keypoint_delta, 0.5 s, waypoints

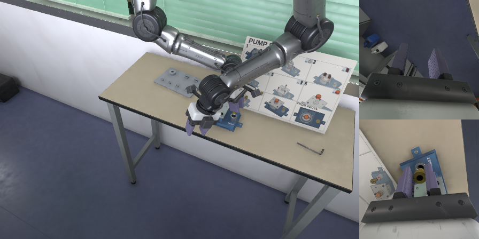R 227 699 729, 23 96 -18, -63 0 -78, 24. L 55 649 565, -27 96 -3, 93 27 26, 42. Base. Camera 798, 0 73 69, 100 0 0

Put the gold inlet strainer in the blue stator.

R500510500485499482515499519 L500500500
